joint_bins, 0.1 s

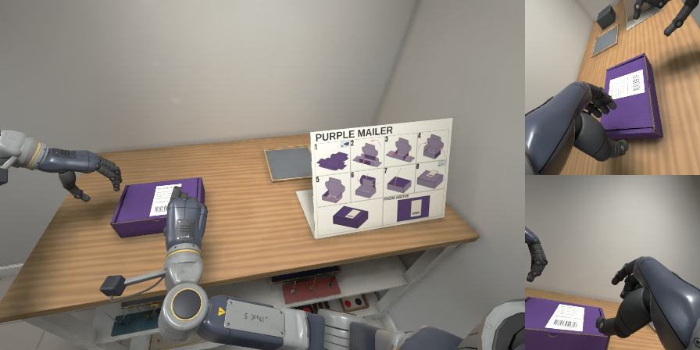R joints -21 26 -51 96 -65 -74 90, 488 124 169, 81 26 -52, 58 -26 77, 40, tips 15 9 124, 15 84 125, 7 43 74, -10 40 66, -22 39 60. L joints 41 72 -36 51 78 -101 -66, 587 322 155, 2 -6 -100, -38 92 -6, 54, tips 14 -12 124, 21 -81 125, 4 -81 125, -13 -81 122, -28 -84 110. Torso joints 530. Base. Head -10 42. Camera 116 -13 578, 73 -13 -67, -17 -98 0

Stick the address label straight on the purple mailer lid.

128 128 128 128 128 128 128 105 128 128 128 128 128 128 128 128 128 128 128 128 128 128 128 129 134 131 116 129 126 121 163 128 129 128 128 127 128 128 127 128 128 127 128 128 128 128 128 128 128 128 128 128
